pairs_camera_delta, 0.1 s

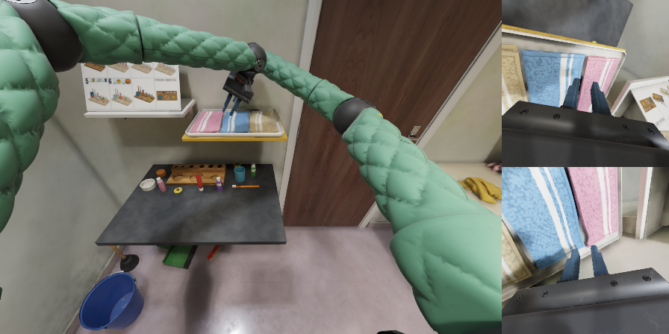R -97 -349 841, -50 66 57, -87 -39 -31, 22. L -94 -236 696, -50 65 57, -86 -39 -31, 22. Base. Head -9 37. Camera 708, 0 -79 -62

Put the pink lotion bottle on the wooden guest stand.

R: position x=-1 y=+0 z=+0 | L: position x=-2 y=+0 z=+0 | base forward=+0 left=+0 turn_left=+0.0
